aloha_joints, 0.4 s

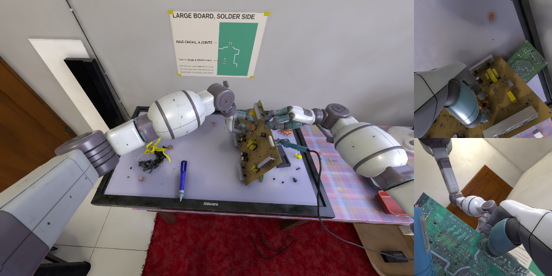R joints 60 48 -31 77 144 -79 -99, 697 -261 806, 8 80 -60, -6 60 80, 0, tips 21 51 152, 29 68 153, 6 69 153. L joints 88 18 -71 86 71 -67 151, 746 -208 750, 4 -92 -38, 0 -38 93, 13, tips 22 -34 153, 23 -80 155, 8 -55 90. Torso joints 373. Base. Head 0 52. Camera 231 0 1316, 62 0 -78, 0 -100 0
[1.535, 0.311, -1.233, 1.502, 1.243, -1.165, 2.634, 0.11, 0.022, -0.034, 0.153, 0.023, -0.080, 0.155, 0.008, -0.055, 0.090, 1.046, 0.836, -0.533, 1.350, 2.517, -1.373, -1.722, 0.00, 0.021, 0.051, 0.152, 0.029, 0.068, 0.153, 0.006, 0.069, 0.153, 0.373, 0.000, 0.000, 0.000, -0.001, 0.902]

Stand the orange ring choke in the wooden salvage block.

[1.535, 0.317, -1.231, 1.508, 1.245, -1.168, 2.635, 0.00, 0.023, -0.047, 0.150, 0.025, -0.069, 0.152, 0.008, -0.055, 0.084, 1.044, 0.835, -0.530, 1.350, 2.523, -1.376, -1.725, 0.00, 0.021, 0.073, 0.143, 0.029, 0.049, 0.145, 0.006, 0.058, 0.146, 0.373, 0.000, 0.000, 0.000, -0.001, 0.902]
